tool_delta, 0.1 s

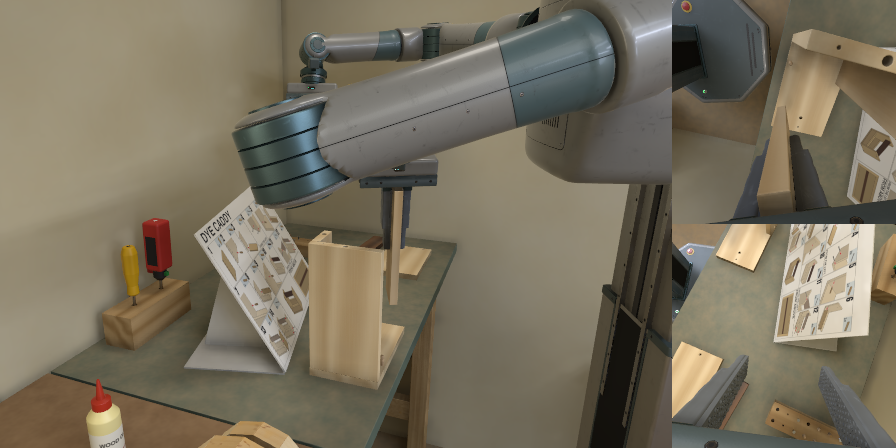R -64 203 1293, -3 94 -34, -100 0 10, 82. L 107 303 871, 2 98 22, -100 3 -4, 15. Base. Camera 538, 0 30 95, 100 0 0

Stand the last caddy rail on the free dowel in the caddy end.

R500500500 L555476512501517530485 B500500500
